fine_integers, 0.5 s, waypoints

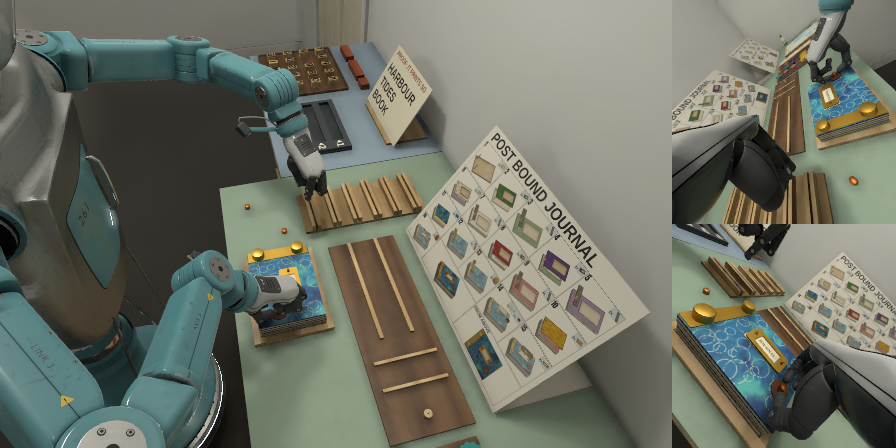R 438 -199 42, 0 0 -100, 98 18 0, 8, tips 18 30 106, 18 63 108, 7 43 73. L 543 32 106, 0 0 -100, -47 88 0, 0, tips 21 -44 80, 18 -48 125, 6 -44 75. Base. Camera 425 -648 781, 17 65 -74, 97 -25 1
43756,-19938,4213,-20142,-24101,-85,825,1765,3010,10618,1776,6345,10796,657,4325,7325,54295,3182,10625,-7552,30485,55,0,2144,-4398,8024,1754,-4781,12457,577,-4379,7479,0,0,0

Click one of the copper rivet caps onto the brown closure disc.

43933,-19980,5615,-20143,-24102,-86,115,1765,3510,10618,1884,5738,10802,656,4328,7409,54257,3196,10672,-7552,30485,55,0,2143,-4407,8008,1752,-4792,12480,575,-4379,7470,6,-17,-4
